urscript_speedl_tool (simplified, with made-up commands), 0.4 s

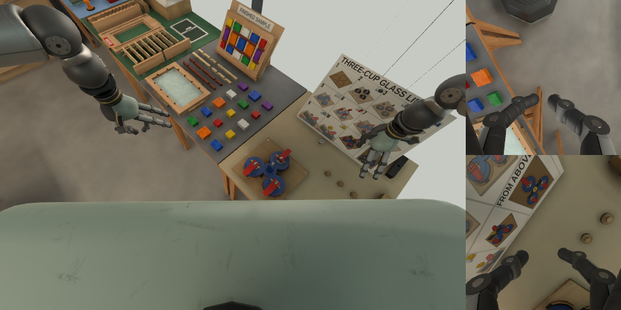R 488 599 296, 0 100 4, -10 4 -99, 38, tips 0 -29 145, 23 103 129, 0 27 147, -23 102 130. L -315 497 327, 0 100 0, -95 0 -31, 10, tips 0 15 145, 23 -102 129, 0 -13 146, -23 -102 129. Base. Camera 719, 0 91 42, 100 0 0

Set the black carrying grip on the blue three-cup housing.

right: speedl(in_tool([0.224, 0.092, 0.030, -0.01, -0.18, -1.01]), a=5)
right: rq_move(179)
right: set_thumb([0.000, 0.000, 0.000])
right: set_index([0.000, 0.000, 0.000])
right: set_middle([0.000, 0.000, 0.000])
right: set_ring([0.000, 0.000, 0.000])
left: speedl(in_tool([0.001, -0.001, -0.001, 0.00, 0.00, 0.00]), a=5)
left: rq_move(234)
left: set_thumb([0.000, 0.000, 0.000])
left: set_index([0.000, 0.000, 0.000])
left: set_middle([0.000, 0.000, 0.000])
left: set_ring([0.000, 0.000, 0.000])
set_base([0.000, 0.000, 0.000])
